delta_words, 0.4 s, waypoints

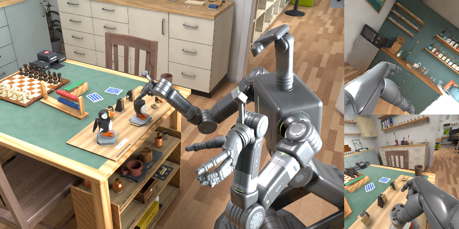R -144 844 1533, -67 70 27, 26 -12 96, 39, tips 15 9 125, 15 83 125, 6 44 74, -10 40 66, -22 39 60. L 65 567 689, -95 22 -22, -19 13 97, 96, tips 15 12 123, 21 -106 124, 4 -106 125, -13 -107 122, -28 -104 102. Base. Camera 1295, 1 53 85, 100 -1 0

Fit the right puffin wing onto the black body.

R left 32 up 1 away 58 tipaway 10 ccw 21 tipright 11 close 5t500504500i500497500m500500501r500500501l500500500 L right 0 B500500500
